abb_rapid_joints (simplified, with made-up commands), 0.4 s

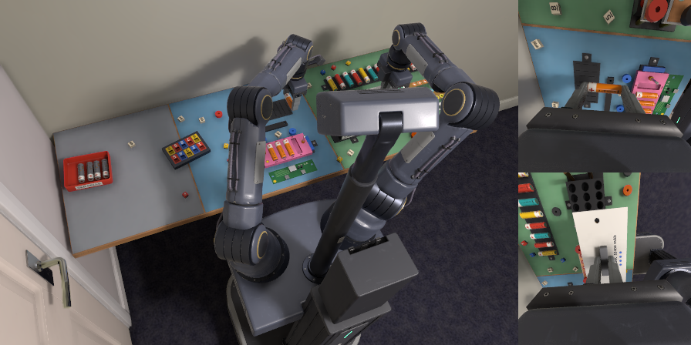R joints 45 3 31 97 -21 77 -100, 372 -382 197, 0 0 -100, -100 0 0, 13. L joints -36 60 6 56 -21 77 -43, 510 -129 108, 1 -1 -100, -100 0 -1, 62. Torso joints 429. Base. Camera -326 335 1202, 47 -21 -86, -35 -94 4
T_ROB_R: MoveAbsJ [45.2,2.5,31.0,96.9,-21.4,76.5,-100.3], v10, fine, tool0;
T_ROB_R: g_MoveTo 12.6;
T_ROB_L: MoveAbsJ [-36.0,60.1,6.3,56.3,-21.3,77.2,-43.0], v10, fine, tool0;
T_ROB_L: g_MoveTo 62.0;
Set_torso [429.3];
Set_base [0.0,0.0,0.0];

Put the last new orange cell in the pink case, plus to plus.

T_ROB_R: MoveAbsJ [45.2,2.6,31.0,96.9,-21.5,76.5,-100.2], v10, fine, tool0;
T_ROB_R: g_MoveTo 0.4;
T_ROB_L: MoveAbsJ [-40.4,47.6,6.9,82.0,-20.9,66.6,-33.1], v300, fine, tool0;
T_ROB_L: g_MoveTo 50.0;
Set_base [-0.1,0.0,0.0];
